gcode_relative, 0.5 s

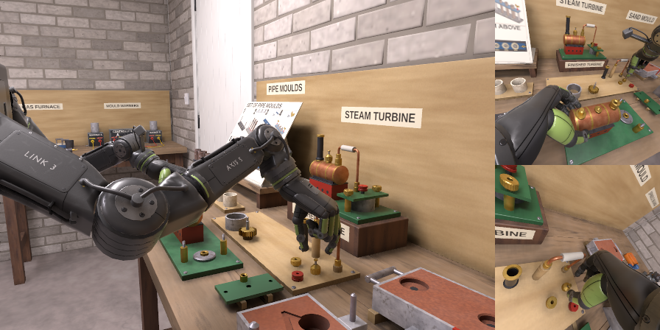R 640 -273 915, 0 -2 -100, 72 -69 1, 17, tips 15 24 125, 16 69 125, 6 43 74, -10 40 66, -21 39 60. L 458 58 939, 1 -69 -72, -100 -1 0, 46, tips 15 -15 125, 21 -75 125, 4 -76 125, -13 -72 122, -27 -76 109. Camera 252 -819 1196, 40 90 -18, 91 -41 -1

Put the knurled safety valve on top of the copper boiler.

T1 G91 G1 X0.4 Y0.9 Z-5.5
T2 G91 G1 X-0.3 Y-0.2 Z0.1 A0.0 B0.0 C0.0 S28.7
T2 M100 (thumb) 0.0 -9.7 -1.9
T2 M100 (index) 0.1 7.8 -0.7
T2 M100 (middle) -0.1 5.4 -0.5
T2 M100 (ring) -0.1 2.4 0.0
T2 M100 (little) 0.0 1.7 0.0
